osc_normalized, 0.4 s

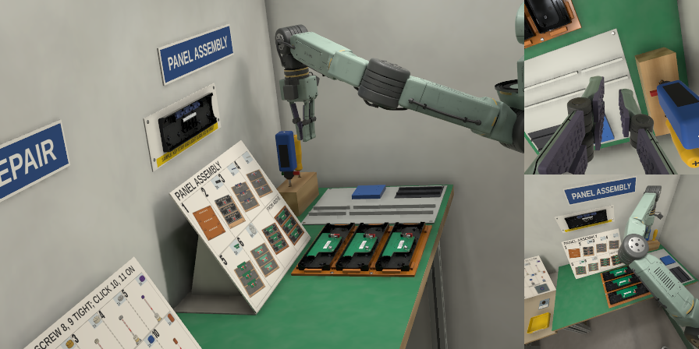R 785 -5 233, -1 0 -100, 98 -19 -1, 14. Base. Camera -59 1842 694, 45 -85 -27, -89 -44 -13

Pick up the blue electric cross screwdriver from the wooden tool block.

[0.415, -0.271, 0.144, -0.015, -0.003, 0.394, 0.76, 0.000, 0.000, 0.000]
